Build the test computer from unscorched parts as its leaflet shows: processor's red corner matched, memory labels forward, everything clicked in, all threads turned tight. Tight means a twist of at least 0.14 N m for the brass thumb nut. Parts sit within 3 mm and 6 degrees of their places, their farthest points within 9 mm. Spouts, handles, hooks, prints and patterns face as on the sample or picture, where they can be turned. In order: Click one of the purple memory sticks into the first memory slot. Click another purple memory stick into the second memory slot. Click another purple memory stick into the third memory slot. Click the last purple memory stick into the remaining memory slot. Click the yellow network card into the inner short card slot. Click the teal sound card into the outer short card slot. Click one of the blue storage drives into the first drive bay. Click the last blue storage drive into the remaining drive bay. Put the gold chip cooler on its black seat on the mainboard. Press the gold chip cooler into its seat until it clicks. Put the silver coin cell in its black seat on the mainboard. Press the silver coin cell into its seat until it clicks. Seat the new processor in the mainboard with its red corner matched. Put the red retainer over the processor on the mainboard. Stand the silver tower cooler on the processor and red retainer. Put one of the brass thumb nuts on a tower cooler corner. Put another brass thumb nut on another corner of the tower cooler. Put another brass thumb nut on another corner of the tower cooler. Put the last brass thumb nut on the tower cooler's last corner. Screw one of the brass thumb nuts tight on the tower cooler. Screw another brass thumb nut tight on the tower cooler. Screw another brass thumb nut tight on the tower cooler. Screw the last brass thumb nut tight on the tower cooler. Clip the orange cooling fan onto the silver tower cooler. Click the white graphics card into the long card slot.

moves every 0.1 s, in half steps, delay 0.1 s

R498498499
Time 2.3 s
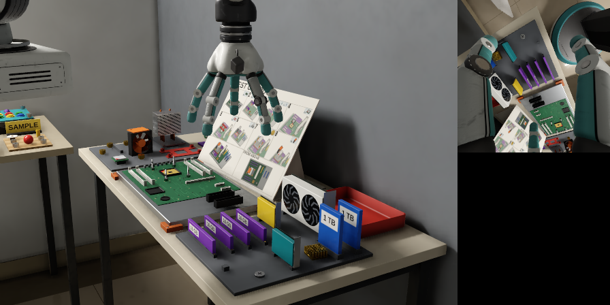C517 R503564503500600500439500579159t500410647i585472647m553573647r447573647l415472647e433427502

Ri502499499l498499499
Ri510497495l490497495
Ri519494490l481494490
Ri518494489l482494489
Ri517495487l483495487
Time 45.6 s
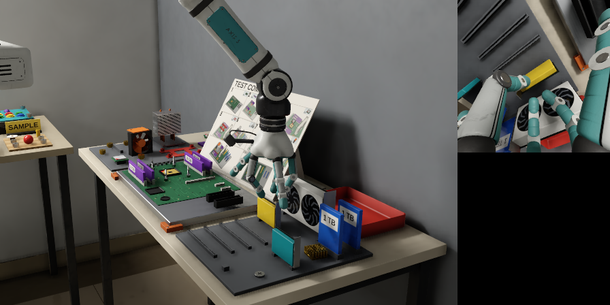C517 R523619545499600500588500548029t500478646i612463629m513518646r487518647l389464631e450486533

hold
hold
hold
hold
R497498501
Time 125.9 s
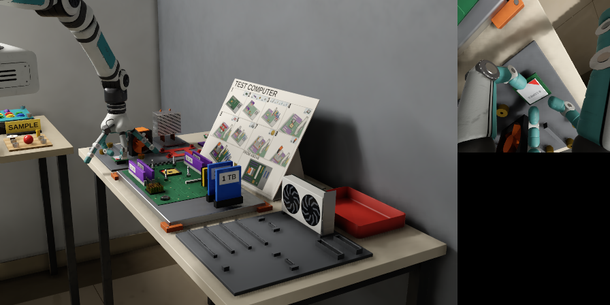C517 R408636667500600499452500588045t500470632i613463629m518525633r482525633l387464629e392508589

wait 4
Rm499499500r501498500
Rt500503500m497496500r503496500
Rr503496500
Rt500503500m497496500r503496500
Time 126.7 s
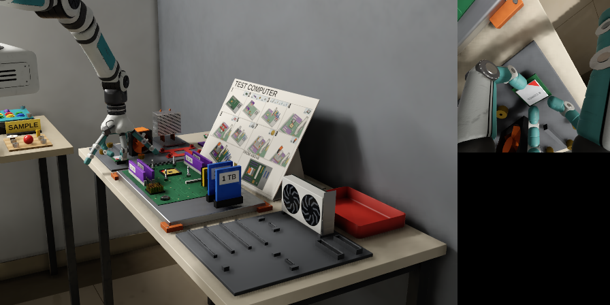C517 R408636667500600500452500588041t500471632i613463629m516523633r484522633l387464629e392508589

Rt500505500m497496500r503496500
Rt500500501m497496500r500499499
Rt500502499i499501501m499498499r501498498l501500501
Rt500503497i496502504m499498497r502497497l504501504
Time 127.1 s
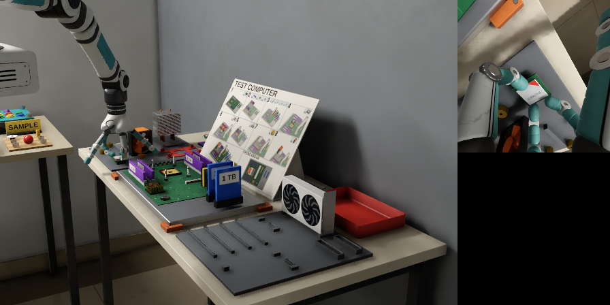C517 R408636667500600500452500588036t500473633i613463629m514521634r485521633l387464629e392508589

Ri495502504m500498497r501497498l505501505
Rt500503498i494502505l506502505
R499496497t500503499i494502505r500497499
R499482497
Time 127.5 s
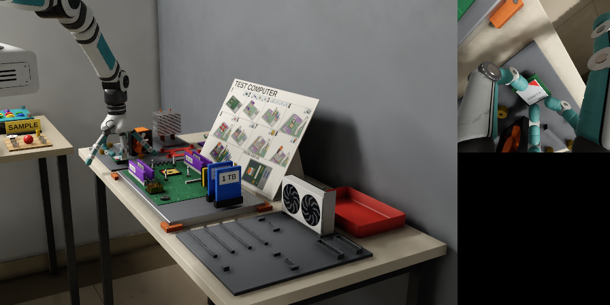C517 R408636667500600499452500588036t500473632i607465634m514521632r486521632l395466636e392508589

R501460496i495502504m500498499l499500500
R507432492502506501500i494502504
R514412486500514500500
R535410471500532500500i496501503m501498500l501500500
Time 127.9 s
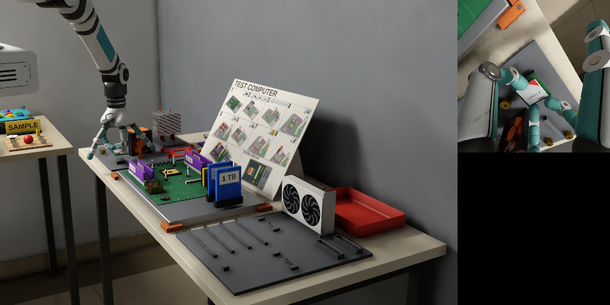C517 R409628666500600500454500589036t500473633i602467638m514521632r486520632l396467637e393499589

R557424453500554500500l503501502
R575450439500572500500t500504498l504501502
R587474431498582499500r499497499l504501503
R590490428497586501500
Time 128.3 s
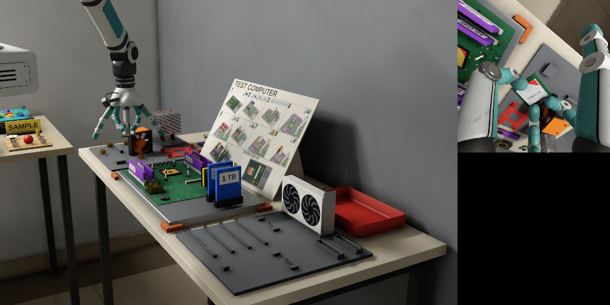C517 R423612655500600501499499600036t500473633i598468641m515521632r486520633l400467639e402478583

R590496428500588500500
R590502428500588500500
R587512431500584500500
R574534441498572499500m500497499l499500499
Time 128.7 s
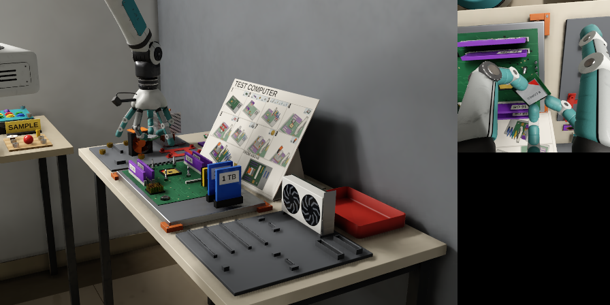C517 R443612640499600501562500579036t500473633i598468641m515521633r485520633l401468640e414475576

R557552453498556499500
R535562471501536498500
R520566482501520498500t500504497r499498500l502500501
R508554490
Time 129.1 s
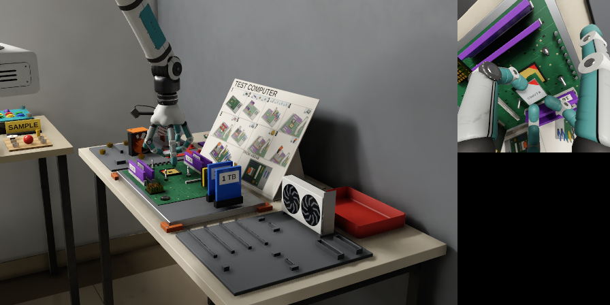C517 R454625631500600500586500551036t500473633i598468641m515521633r485520633l401468640e420485576

R502538494500502500500
R501518498
hold
hold
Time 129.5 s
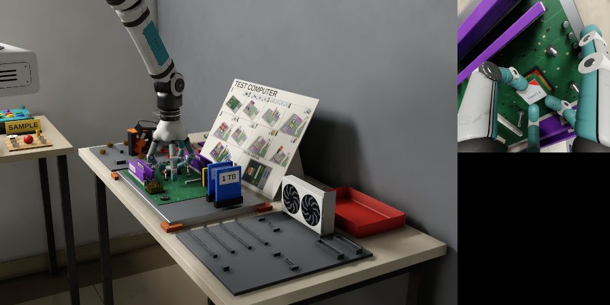C517 R455632631500600500587500548037t500473633i598468641m515521633r485520633l402468641e421490576

hold
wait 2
R498502499
R496506500
R496508500
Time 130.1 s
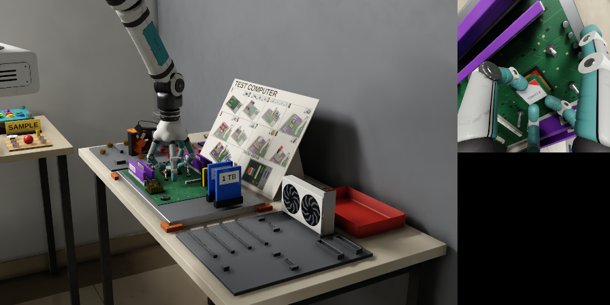C517 R455633631500600500587500549037t500473633i598468641m515521633r485520633l403468641e421490577

R499508497
hold
hold
hold
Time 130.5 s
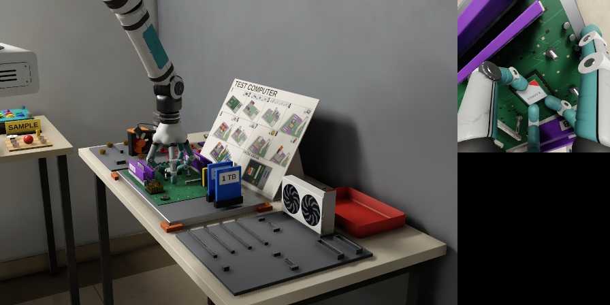C517 R455634631500600500587500549037t500473632i598468641m515521633r485521633l403468641e421492577

Rt500502499m500498499r500498499
R499496497t500501500m500499500r500499500
Rt500499500m500501500r500501500
R499494497m501501500r499501500
R499486497t500498500m501501500r499501500
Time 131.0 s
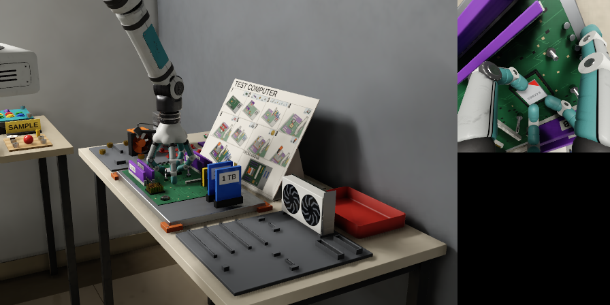C517 R455634631500600500587500549037t500473632i598468641m515521633r485521634l403468641e421491577

R501474498t500497500i504499498m502503500r498503500l496499498
R501454498i509497493m502503499r498504499l491497494
R501440498i509497493r498503499l489497492
R500448496i505498496m501501500
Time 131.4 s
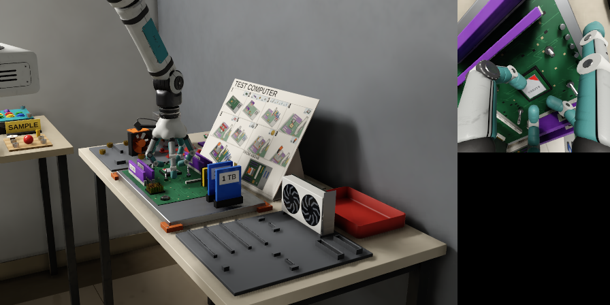C517 R455627631500600500587500549044t500470632i603467637m517524633r483524633l396466637e420484576

R500466496500500500500l494498494
R499484497i504499496l496499496
Ri504499496
Rl498499498
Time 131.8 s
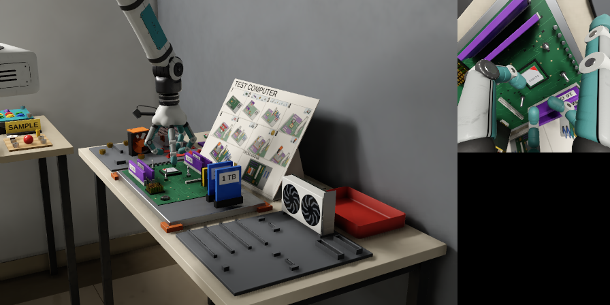C517 R455621631500600500587500549046t500469632i606465635m518524633r482525633l389464631e420480575

hold
Ri508497492
Rt500493506i505498496m504506506r496505506l503501503
Rt500479512i495502503m515521514r485520514l511504509
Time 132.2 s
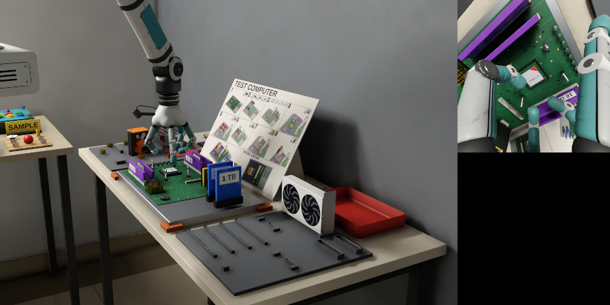C517 R455621631500600500587500549049t500468634i608465633m519526634r481526634l388464630e420480575

Rt500458515i483506511m525534515r475534515l520507514
Rt500452508i479507512m529539507r472539507l522507513
Rt500465501i484505508m521529500r479529500l516505509
Rt500482497m511515497r489515497
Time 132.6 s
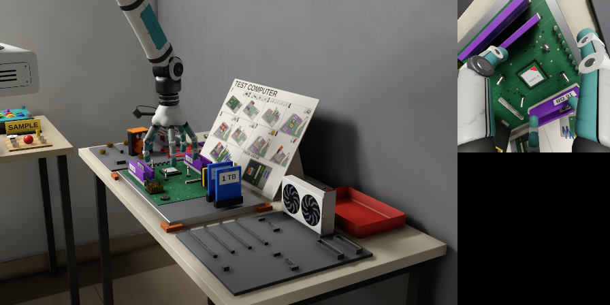C517 R455621631500600500587500549152t500416648i589471645m549568649r451568648l411471645e420480575

hold
hold
R508494495500492500500t500505500i497501501m499499500r501499500l502501500
R518492492500480500500t500511500i494502500m497496500r503496500l505502500
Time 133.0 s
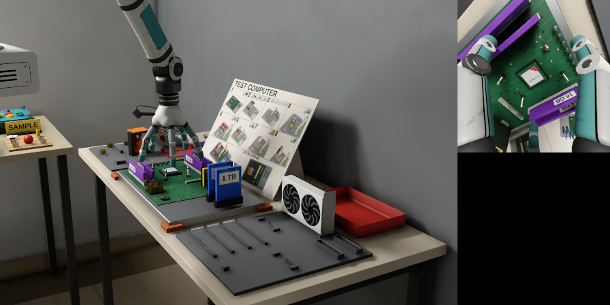C517 R455621631500600500586500551159t500412646i585472646m552572647r448572647l415472647e420480575

R537488487500464500500t500512500i492503500m495494500r505494500l508503500
R552484482500448500500t500509500i491503500m495492500r506492500l509503500
R567478477500432500500t500506500i491503500m494492500r506492500l510503500
R575476473500424500500t500505500i490503500m494492500r506492500l510503500
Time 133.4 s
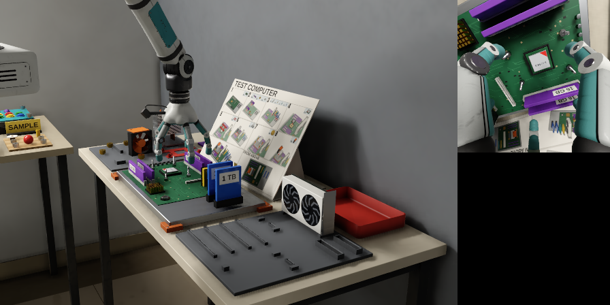C517 R464618628500600500566500575140t500424647i575476647m547564647r454564647l424476647e423480572

R579476473500420500500t500504500i490503500m494492500r506492500l510503500
R579476473500420500500t500504500i489503500m494492500r506491500l510503500
R579476473501420498500t500505500i489503500m494492500r506491500l510503500
R577476472501420498500t500507500i490503500m494492500r506491500l510503500
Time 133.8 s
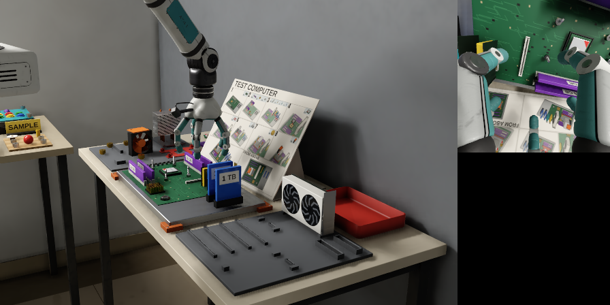C517 R484613622500600500503500600117t500431647i561480647m538553647r462552647l438480647e433482566

R568478475500428500500t500508500i496502500m498497500r502497500l503501500
R557482479500440500500t500508500i497501500m498497500r503497500l504501500
R540486486501458498500t500499500i494502499m497495499r504495499l506502499
R523490490501474498500t500514499i473509495m483477495r517477495l527509495
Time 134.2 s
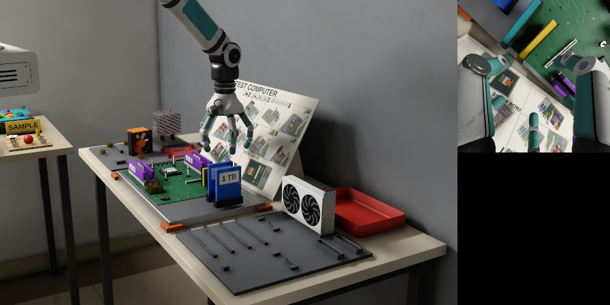C517 R496609618500600500461500592104t500439647i556482647m535549647r465548647l444482647e437484562

R511494494500488500500t500499500i499500500m500499500r500499500l501500500
Rt500501500i507498501m503505501
Rt500503500i508497501m504506501r495506501l493498501
Rt500503500i505499500m502503500r498504500l496499500
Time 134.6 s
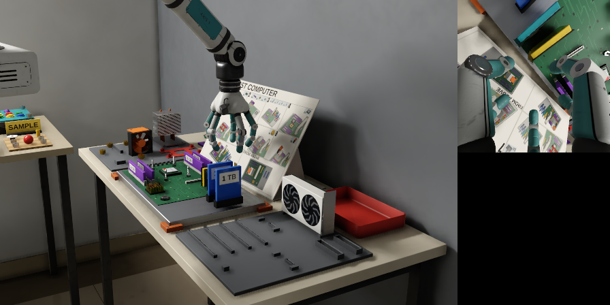C517 R499609617500600500454500589094t500443647i551483646m532544647r468543647l449483647e438485561

Rt500499500i504499500m502502500r498503500l497499500
Rt500497500
R499498497i502499500 B500502500
B501509500
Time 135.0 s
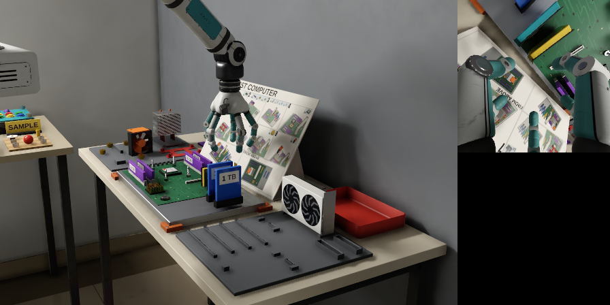C517 R499609617500600500454500589098t500443647i554483646m533545647r467546647l446482647e438485561

B503520500
B505530500
B506539500
B507547500
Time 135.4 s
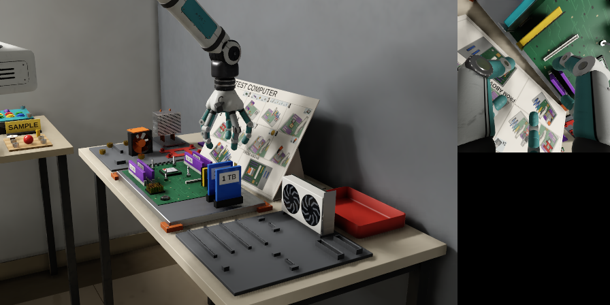C517 R494609626500600500454500589098t500443647i554482646m533546647r467546647l446482647e434485568

B508554500
B509558500
B509562500
B510564500
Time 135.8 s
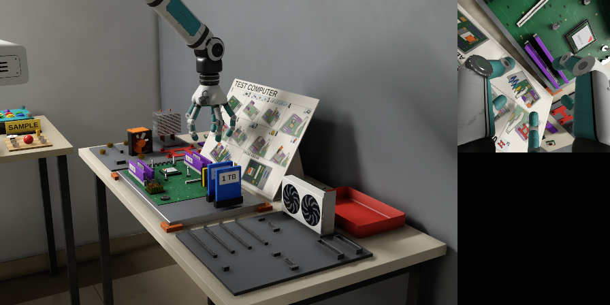C517 R480609651500600500454500589098t500443647i554482646m533546647r467546647l446482647e419485595

B510565500
B510564501
B509561500
B508557500
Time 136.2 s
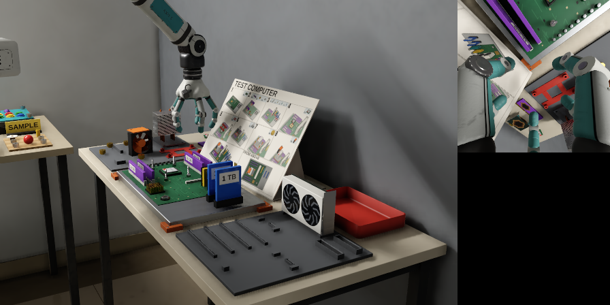C517 R467609674500600500454500589098t500443647i554482646m533546647r467546647l446482647e408485614

B507551500
B507544500
B506536500
B504527500
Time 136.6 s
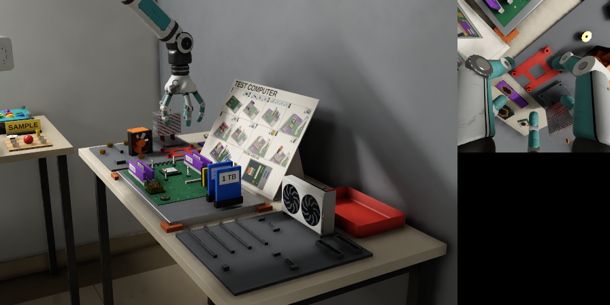C517 R455609694500600500454500589098t500443647i554482646m533546647r467546647l446482647e395485638

B502517500
B501507500
hold
hold
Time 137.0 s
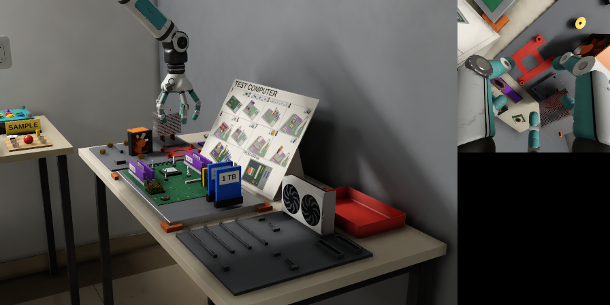C517 R453608698500600500454500589098t500443647i554482646m533546647r467546647l446482647e393485642

hold
hold
hold
hold
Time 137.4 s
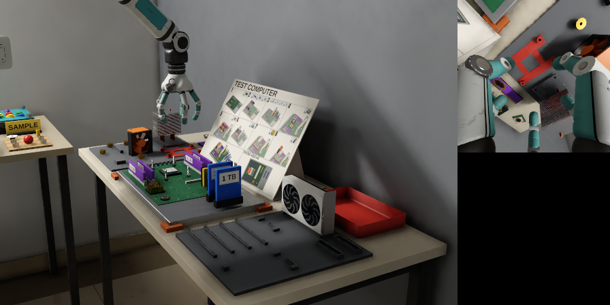C517 R453609698500600500454500589098t500443647i554482646m533546647r467546647l446482647e393485642

hold
R500510496
R501528496
R502550494
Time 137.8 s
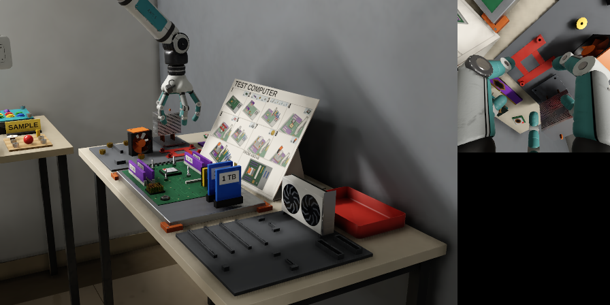C517 R453611698500600500454500589098t500443647i554482646m533546647r467546647l446482647e393486642

R505564493
R505572493
R505570493
R503554493
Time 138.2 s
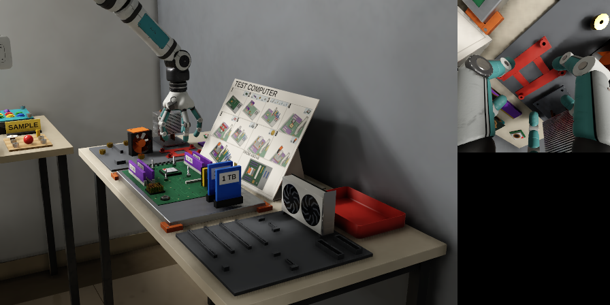C517 R454627697500600500454500589098t500443647i554482646m533546647r467546647l446482647e395502643

R500532494
R500514496
hold
hold
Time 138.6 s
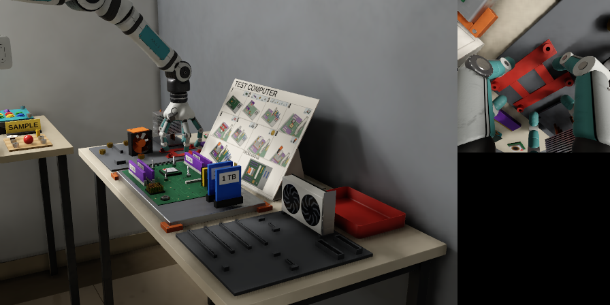C517 R455632696500600500454500589098t500443647i554482646m533546647r467546647l446482647e395506642

hold
hold
R501504498
R501512498
R499516497
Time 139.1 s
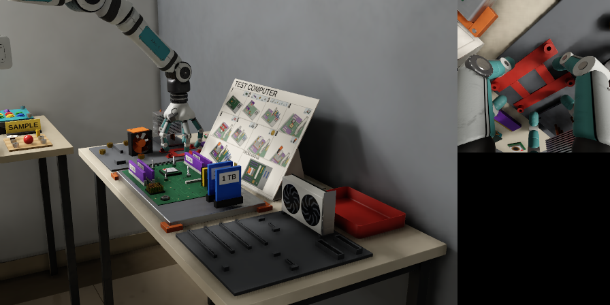C517 R455634697500600500454500589098t500443647i554482646m533546647r467546647l446482647e395508642

R499514497
R499508497
hold
hold
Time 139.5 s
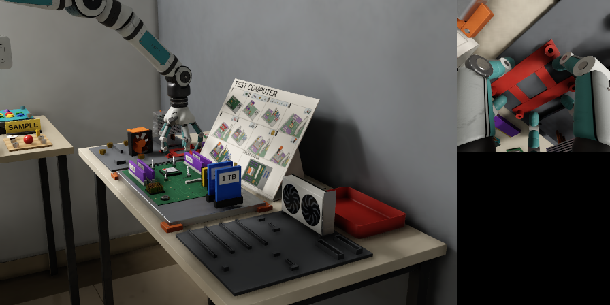C517 R455636697500600500454500589098t500443647i554482646m533546647r467546647l446482647e395510642

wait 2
Rt500504500i497501500m498497500r502497500l503501500
Rt500507500i493502500m496495500r504494500l507502500
Rt500510500i490503500m494492500r506492500l510503500
Rt500511500i489504500m493491500r507491500l511504500
Rt500499500i489504500m493490500r507490500l511504500
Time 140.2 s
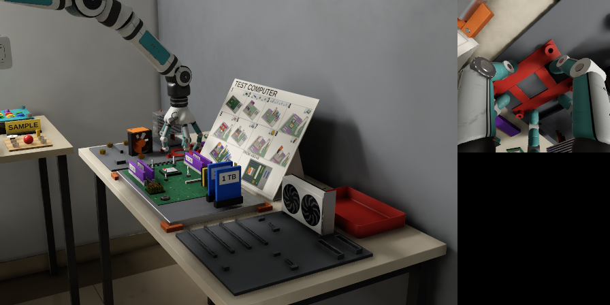C517 R455636697500600500454500589081t500452647i545485646m529540647r472540647l455485647e395510642

Ri489504500m501501500r499501500l511504500
Rt500505499i499500500m499497499r501497499l502501499
Rt500511499i497501499m496494498r503495498l503501498
Rt500511498i495501497m494492497r505492497l505501497
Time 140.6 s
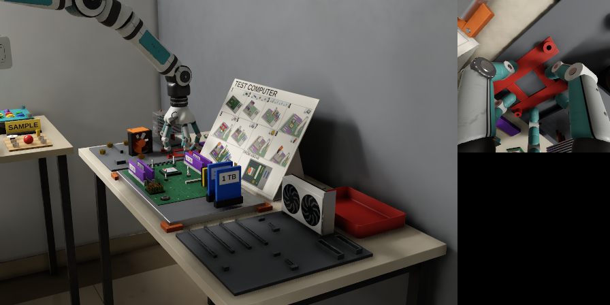C517 R455636697500600500454500589079t500450647i539488646m527538647r473537647l462488646e395510642

Ri495501498r505492498
R499500497500500500500
hold
hold
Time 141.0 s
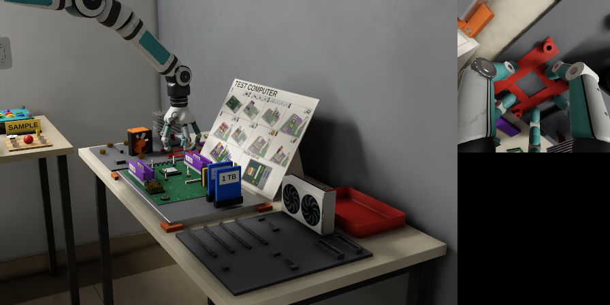C517 R455636697500600499454501589077t500450647i539488646m524538646r476538646l462488646e395511642

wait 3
R499490497
R500476496
R499450491500504500500
R499424480500510500500
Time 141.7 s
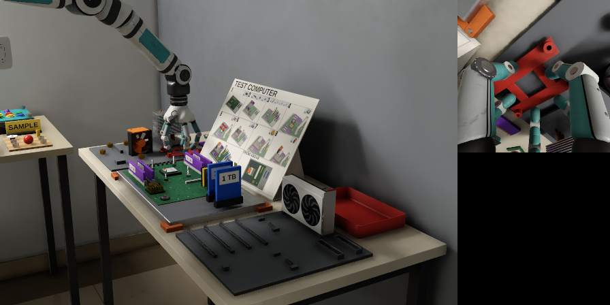C517 R455634696500600500454500589077t500450647i539488646m524538646r476538646l462488646e395508642

R502412462500524500500
R501418438500540500500
R501434415500556500500
R503454394500570500500
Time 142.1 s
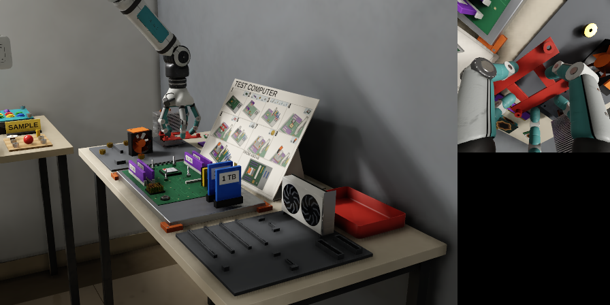C517 R455617688501600500471500596077t500450647i539488646m524538646r476538646l462488646e396487639

R503470383500580500500
R502478379499582502500
R502480379499582502500
R502482379500584500500
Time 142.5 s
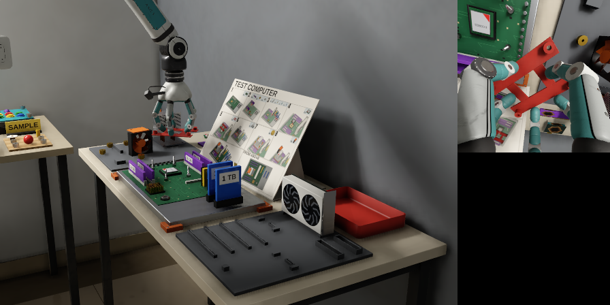C517 R455609660500600500537500593077t500450647i539488646m524538646r476538646l462488646e399468624

R502494385500578500500
R502514396500570500500
R501536421500554500500
R500554451500534500500
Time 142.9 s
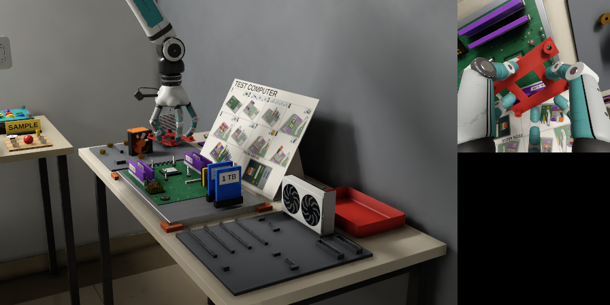C517 R456609639500600500578499562077t500450647i539488646m524538646r476538646l462488646e401463614

R499558474497516501500
R500546489498506499500
R497526497
R496508499
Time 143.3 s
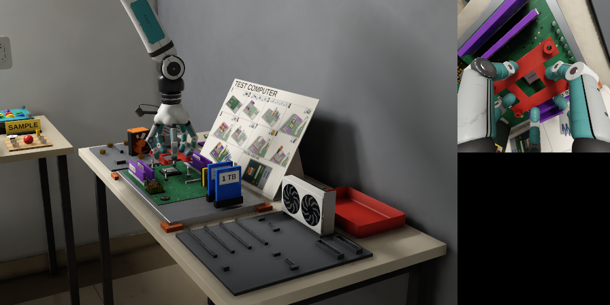C517 R456621631500600500588500548077t500450647i539488646m524538646r476538646l462488646e406471612

R498500499
hold
hold
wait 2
R498498499
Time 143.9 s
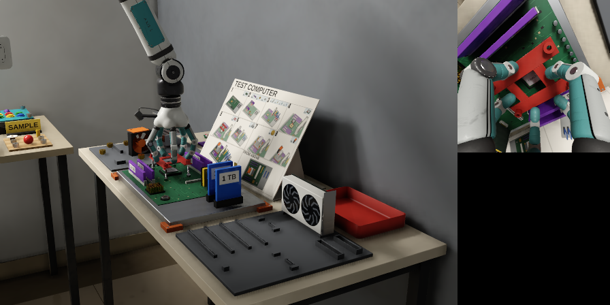C517 R456622632500600500588500548077t500450647i539488646m524538646r476538646l462488646e406472613

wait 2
R498504499501500503500
R497512501501498503500
R498518499
R500518500
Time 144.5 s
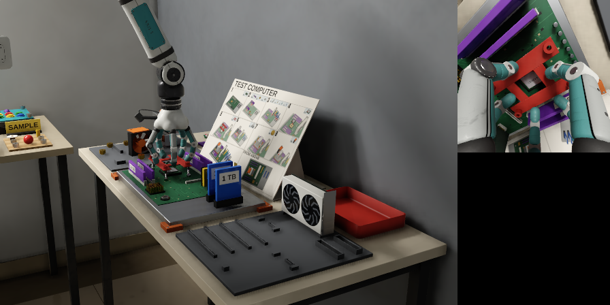C517 R456624632499600500587501549077t500450647i539488646m524538646r476538646l462488646e407474613

R498520499
R498518499
R498518499
R498516499
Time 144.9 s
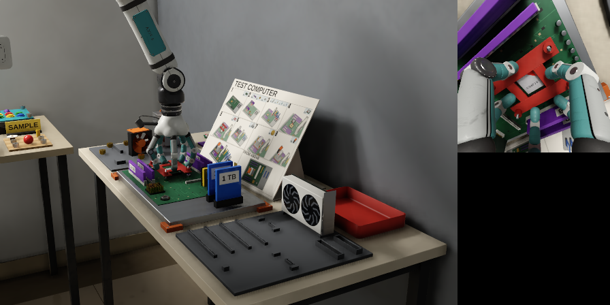C517 R456630632499600500587501549077t500450647i539488646m524538646r476538646l462488646e408479613

R498508499
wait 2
R498498499t500509498i497500499m499493499r502493498l503500499
R498494499t500503499i504498500m503499500r498499499l496498500
R498486499500500500500t500496500i512496501m508505501r493505500l488495501
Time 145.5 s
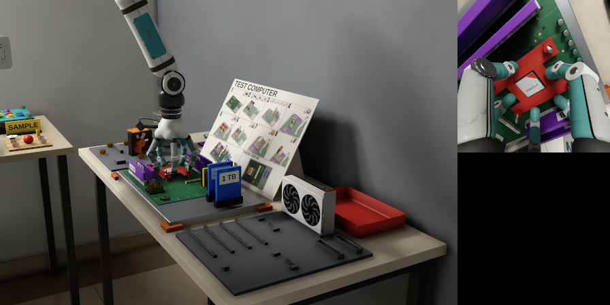C517 R456631632499600500587501549077t500450647i539488646m524538646r476538646l462488645e409480613

R498476499t500494500i514495501m509507501r491508501l485495502
R499462497m507507500l489496501
R499452497m503504500r497504500
R501458498
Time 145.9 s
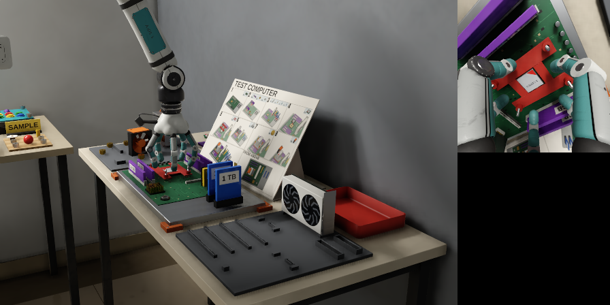C517 R456626632499600500587501549093t500445647i551483647m532544647r468544647l449483647e407475613

R500472500
R498488499i501500500
hold
hold
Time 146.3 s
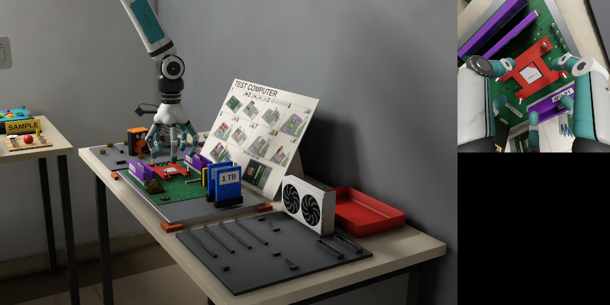C517 R456620632499600500587501549096t500444647i553483647m533545647r467545647l447483647e406470612

Rt500498500i504499501m501502500r499501500l497499500
Rt500490502i514495501m506508502r494508502l486496500
Rt500481502i538487496m513518502r487518502l462488496
Rt500472500i548484487m516522500r485521501l452484488
Rt500480499i537488485m514519498r486519498l462488486
